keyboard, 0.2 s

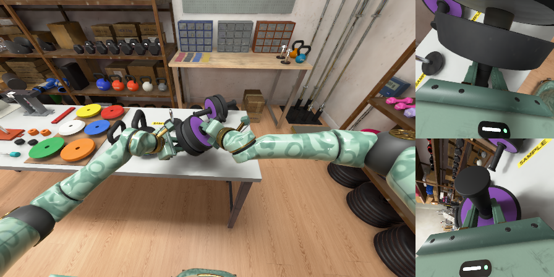R -4 362 421, -47 38 80, 65 76 2, 28. L -112 454 416, 51 66 55, 37 40 -84, 29. Base. Head 4 45. Camera 546, 0 71 71, 100 0 0

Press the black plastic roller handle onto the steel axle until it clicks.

R> d21 f7 w6 k2 e4 j6 x10 L> d12 r5 w10 k2 e4 j7 x28
